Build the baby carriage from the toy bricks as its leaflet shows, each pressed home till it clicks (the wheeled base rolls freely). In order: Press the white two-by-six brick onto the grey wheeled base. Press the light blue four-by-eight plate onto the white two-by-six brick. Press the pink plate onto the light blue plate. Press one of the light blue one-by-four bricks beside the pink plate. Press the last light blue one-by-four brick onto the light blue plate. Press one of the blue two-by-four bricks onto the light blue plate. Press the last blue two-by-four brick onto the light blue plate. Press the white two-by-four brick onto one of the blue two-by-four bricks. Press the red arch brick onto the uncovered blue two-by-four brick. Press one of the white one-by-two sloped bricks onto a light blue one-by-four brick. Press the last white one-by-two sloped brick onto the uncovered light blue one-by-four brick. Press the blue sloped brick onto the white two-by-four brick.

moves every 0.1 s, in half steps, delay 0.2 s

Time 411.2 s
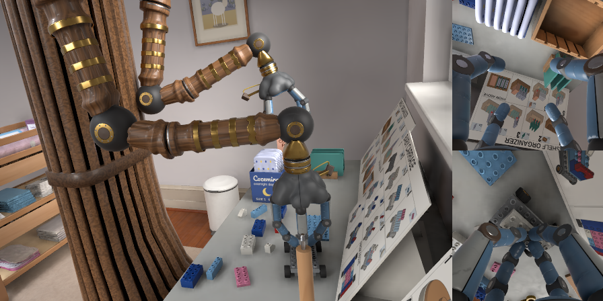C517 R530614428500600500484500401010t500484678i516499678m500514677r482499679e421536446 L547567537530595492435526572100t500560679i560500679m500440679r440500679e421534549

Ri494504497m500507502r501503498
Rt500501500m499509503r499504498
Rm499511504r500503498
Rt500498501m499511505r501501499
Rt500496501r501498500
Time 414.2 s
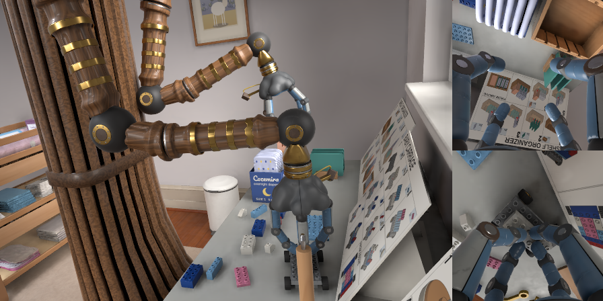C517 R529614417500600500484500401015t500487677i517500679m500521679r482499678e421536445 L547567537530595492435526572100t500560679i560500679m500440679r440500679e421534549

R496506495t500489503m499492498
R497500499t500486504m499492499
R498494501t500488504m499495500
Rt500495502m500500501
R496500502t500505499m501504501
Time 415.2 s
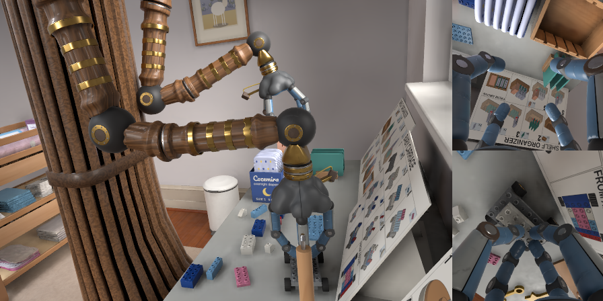C517 R528612414500600500484500401015t500481679i517500679m500516679r482499678e421536444 L547566537530595493435526572100t500560679i560500679m500440679r440500679e421534549

R496502502t500499500i501500500m500502500r499501501
R498494505499494498500t500493500i507500500m500508500r493501501
R499486513499488494500t500488500i513500500m500513500r488500500
R503480527498476490500t500485500i517500500m500517500r484500500
R505480541496462486500t500483500i518500500m500518500r482500500
R510482557494450481500t500483500i518500500m500518500r481500500
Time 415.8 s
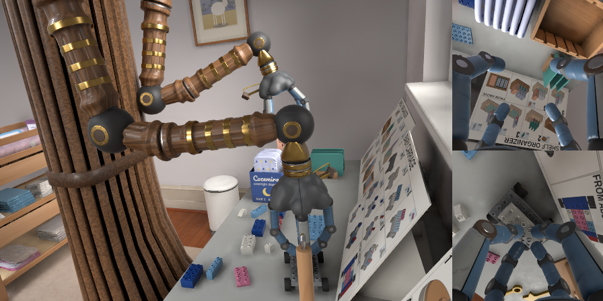C517 R529610416503600499491500400033t500473679i526500679m500526679r474500679e418537446 L547567537530595493435526572100t500560679i560500679m500440679r440500679e421534549

R513482569490444478500t500488500i514500500m500514500r486500500
R514486575488442477500
R515492577488440477500
R516498580487438482500t500499500
R517504582486438484500
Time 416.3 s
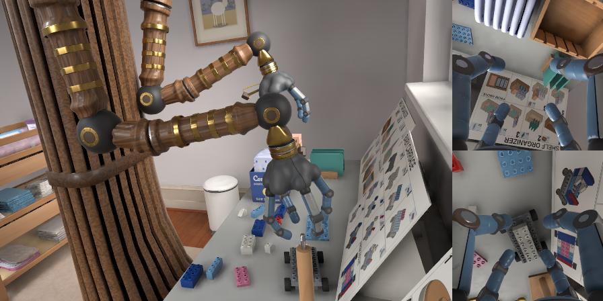C517 R533604433522597497539489408075t500453679i547500678m500547679r453500679e407538454 L547567537530595493435526572100t500560679i560500679m500440679r440500679e421534549

R520510583486440489500
R518516584485440491500
R516518576486444493500
R512520567489452494500
R510516552491462495500
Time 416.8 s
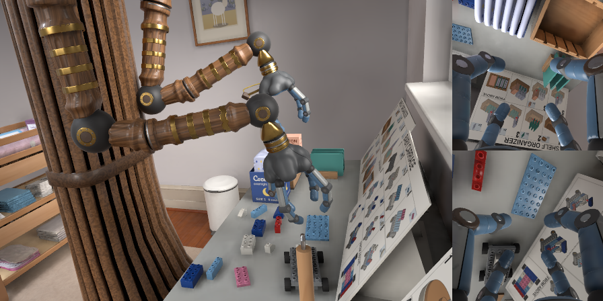C517 R539606455533594501580472447076t500452679i548500679m500548679r452500679e405538456 L547567537530595493435526572100t500560679i560500679m500440679r440500679e421534549

R505514535494474496500
R502508519497486497500
hold
hold
Rt500498500i507500500m500502500r493500500
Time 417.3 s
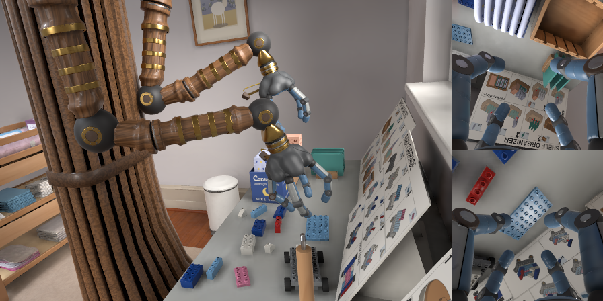C517 R542609465536593503590467472076t500452679i548500679m500548679r452500679e407538456 L547567537530595493435526572100t500560679i560500679m500440679r440500679e421534549

Ri516500502r484500502
Ri517500502r484500502
Ri516500501r485500501
Ri514500499r487500499
Ri513500499r487500499
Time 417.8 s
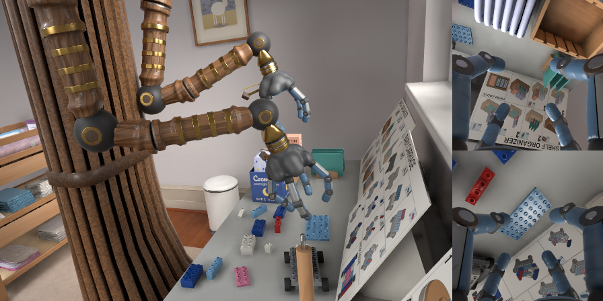C517 R542609465536593503590467471080t500450679i564500680m500550679r437500681e406538456 L547567537530595493435526572100t500560679i560500679m500440679r440500679e421534549

Ri510500499r489500499
Rr493500499
hold
hold
R509514505500500515500
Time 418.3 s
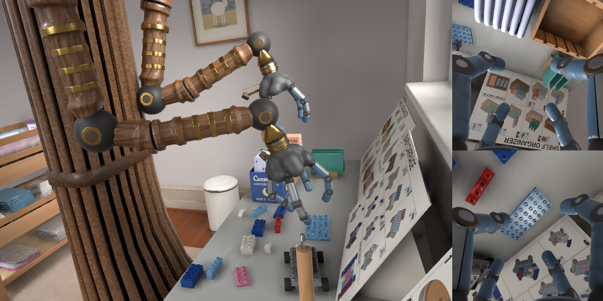C517 R542609465536593503590467471080t500450679i579500679m500550679r421500679e406538456 L547567537530595493435526572100t500560679i560500679m500440679r440500679e421534549

R518526507498498529500
R527534506497498537500
R525544506497500537500
R520546504497500532500
R512544503498498525500
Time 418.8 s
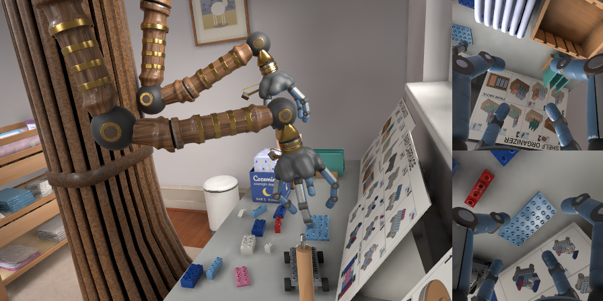C517 R546615466515599502595486472080t500450679i580500679m500550679r420500679e429534449 L547567537530595493435526572100t500560679i560500679m500440679r440500679e421534549

R504538500499498513500
R496532500
R494522501
R496514500
hold
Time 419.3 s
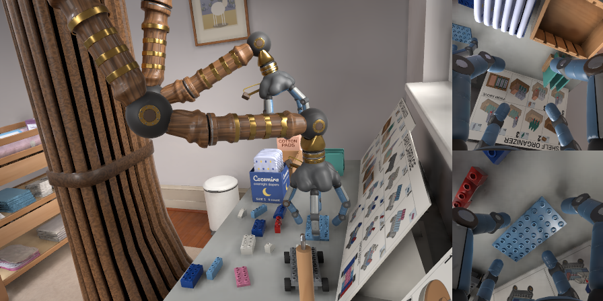C517 R548626466500600500596500472080t500450679i580500679m500550679r420500679e442530448 L547567537530595493435526572100t500560679i560500679m500440679r440500679e421534549

hold
hold
hold
hold
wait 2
R496502500
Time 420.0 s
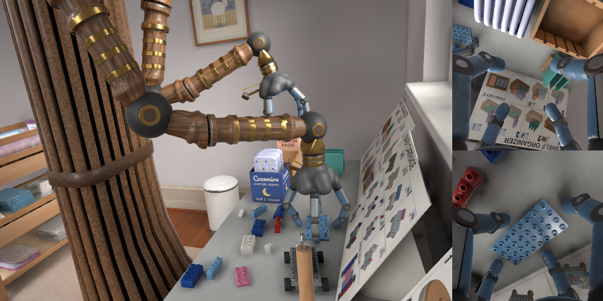C517 R549626466500600500596500472080t500450679i580500679m500550679r420500679e442530448 L547567537530595493435526572100t500560679i560500679m500440679r440500679e421534549

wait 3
Le563514513
Le563514505
Le563514503
Le562512505
Le560512506
R496502500 Le560514506
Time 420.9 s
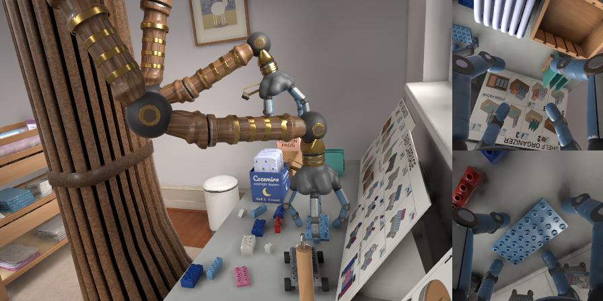C517 R549626466500600500596500472080t500450679i580500679m500550679r420500679e442530448 L547567537530595493435526572100t500560679i560500679m500440679r440500679e420533544

Le560514506
Le560514506
Le560514506
Le558514507
Le557514505
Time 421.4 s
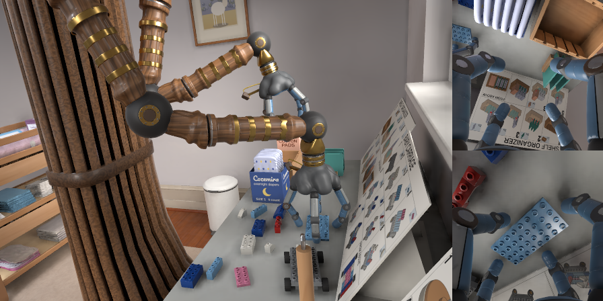C517 R549626466500600500596500472080t500450679i580500679m500550679r420500679e442530448 L547567537530595493435526572100t500560679i560500679m500440679r440500679e420531536

Rt500505500i496500500m500496500r504500500 L490502498e550512504
Rm500495500r505500500 L473502503e533510505
Rt500505500i496500500m500495500r505500500 L463502506e521506504
Rt500505500i495500500m500495500r505500500 L463504506497500499500e525502491
Rt500505500m500495500r505500500 L471504504e535504489
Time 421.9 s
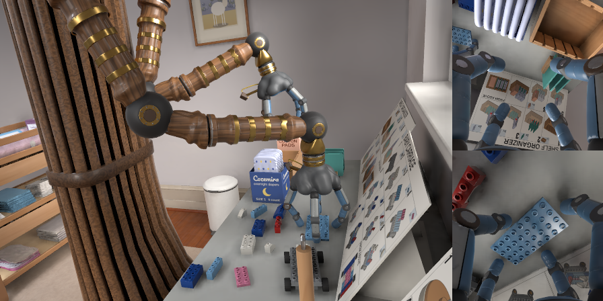C517 R549626466500600500596500472072t500455679i576500679m500546679r424500679e442530448 L543567538529595493435525572100t500560679i560500679m500440679r440500679e416528528

Rt500505500i495500500m500495500r505500500 L486504502e546516506
Rt500505500i495500500m500495500r505500500 Le554524522
Rt500505500i495500500m500495500r505500500 L499502498
Rt500505500i495500500m500495500r505500500
Rt500505500i495500500m500495500r505500500
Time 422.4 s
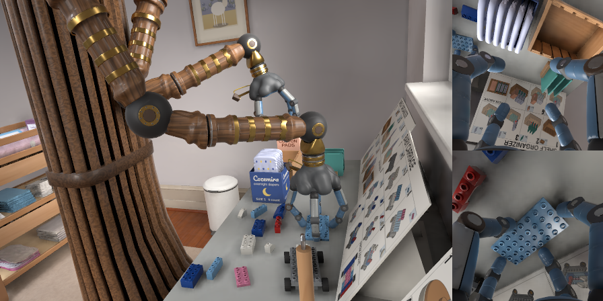C517 R549626466500600500596500472056t500463679i570500679m500539679r431500679e442530448 L539567539530595492435526572100t500560679i560500679m500440679r440500679e413524522

Rt500499500i495500500m500495500r499500500
Rt500498500i495500500m500495500r499500500
Ri495500500m500494500
Rt500501500i499500500m500499500r501500500
Rt500505498i494500499m500494497r507500499
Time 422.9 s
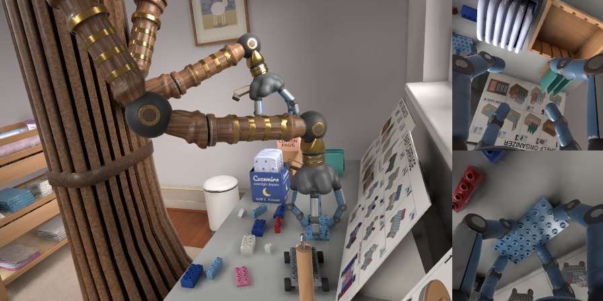C517 R549626466501600500596500472049t500465679i565500679m500533679r433500679e442530448 L539567539529595492435526572100t500560679i560500679m500440679r440500679e413524522

Rt500506498i492500498m501493496r509500499
Rt500505498i491500498m501492496
hold
R496502500t500504499m500491497r507500500
R495494498t500505498i490501499m500490496r508500499
R493482494499498498500i489501499m500489496r510500499
R491466489499498494500t500506497i487501498m500488494r511500498
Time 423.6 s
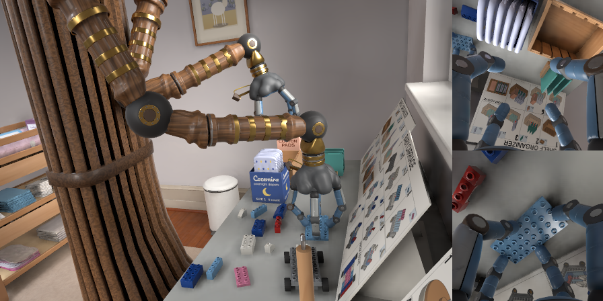C517 R549626466500600500596500472045t500468678i563499679m500532679r436500679e442530448 L539567539529595492435526572100t500560679i560500679m500440679r440500679e413524522

R486454478500498489500t500505498i486501497m500487494r512501498
R479444463498496486500t500506498i485501497m501486494r514501498
R477440449498494481500t500506497i484501497m501485493r515501497
R474440437495494480500
R469448426494494483500
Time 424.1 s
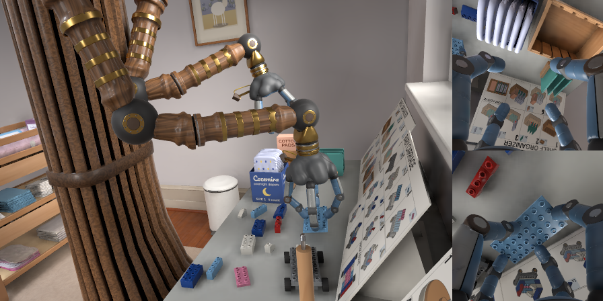C517 R546613459510599500596490474041t500470677i563498679m500531679r436499679e427535448 L539567539529595492435526572100t500560679i560500679m500440679r440500679e413524522

R467466416495494489500
R468484409497494497500
R470498408500494509500
R473506409499494518500
R477512418499496522500
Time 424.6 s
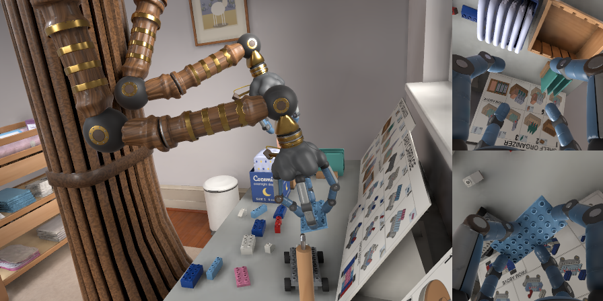C517 R539602437520598498596480480041t500470677i563498679m500531679r436499679e415537450 L539567539530595492435526572100t500560679i560500679m500440679r440500679e413525522

R480514435501496522500
R483512453502498519500
R486510469501498513500
R493508484501498506500
R495506494500500504500
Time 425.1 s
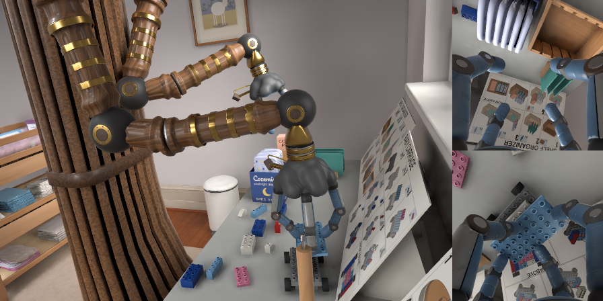C517 R533605418502600500599498483041t500470677i563498679m500531679r436499679e423536443 L539567539529595493435526572100t500560679i560500679m500440679r440500679e413524522

hold
hold
hold
hold
hold
